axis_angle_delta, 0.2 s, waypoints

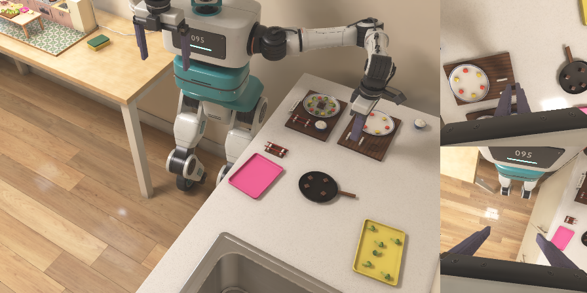R 373 4 278, 0 0 -100, 0 100 0, 128. L 230 584 66, 1 0 -100, 98 -21 1, 12. Base. Camera 1239 559 991, -63 -27 -73, -40 92 0

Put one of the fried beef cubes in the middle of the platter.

right position: 0.0 0.0 0.0
left position: -3.6 1.1 0.2; rotation: -0.09 0.30 0.95 1.0; gripper: 1.0
base: 0.0 0.0 0.0
